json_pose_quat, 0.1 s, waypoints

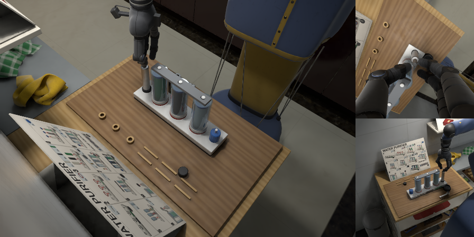R 611 -212 195, 0 0 -100, -92 -39 0, 14, tips 0 -19 176, 15 17 178, -15 17 178. Camera 1069 230 760, -48 -32 -82, -60 80 4
{"arm": {"position": [0.611, -0.212, 0.195], "rotation": [0.001, -0.835, 0.551, 0.002], "gripper": 0.014, "thumb": [0.000, -0.019, 0.176], "index": [0.015, 0.017, 0.178], "middle": [-0.015, 0.017, 0.178]}}

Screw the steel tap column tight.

{"arm": {"position": [0.608, -0.215, 0.195], "rotation": [0.003, -0.957, 0.289, 0.001], "thumb": [0.000, -0.021, 0.176]}}
